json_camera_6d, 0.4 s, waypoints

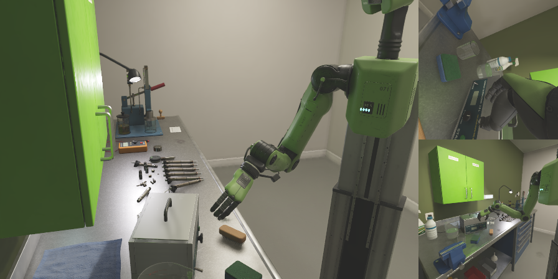R 41 222 995, -57 71 41, -31 28 -91, 42, tips 15 18 124, 21 75 125, 4 76 125, -13 76 122. Camera 701, 1 -94 -33
{"arm": {"position": [0.041, 0.222, 0.995], "rotation": [0.763, 0.643, -0.058, -0.306, 0.280, -0.910], "gripper": 0.042, "thumb": [0.015, 0.018, 0.124], "index": [0.021, 0.075, 0.125], "middle": [0.004, 0.076, 0.125], "ring": [-0.013, 0.076, 0.122]}}

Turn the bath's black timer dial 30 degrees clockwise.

{"arm": {"position": [0.037, 0.264, 1.010], "rotation": [0.721, 0.666, 0.190, -0.121, 0.390, -0.913], "gripper": 0.042, "thumb": [0.015, 0.019, 0.124], "index": [0.021, 0.076, 0.125], "middle": [0.004, 0.075, 0.125], "ring": [-0.013, 0.076, 0.121]}}
